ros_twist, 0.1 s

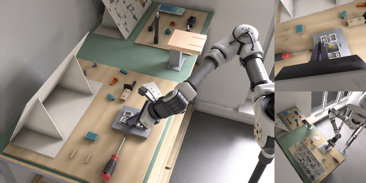R 683 -178 914, 66 -27 -71, -38 -93 0, 7. Base. Camera 678 620 1841, -2 -72 -70, -100 3 0

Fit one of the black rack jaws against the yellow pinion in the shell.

twist: {linear: {x: -0.002, y: 0.009, z: 0.000}, angular: {x: 0.00, y: 0.00, z: 0.00}}
gripper: {position: 0.000}
cmd_vel: {linear: {x: 0.000, y: 0.000}, angular: {z: 0.00}}
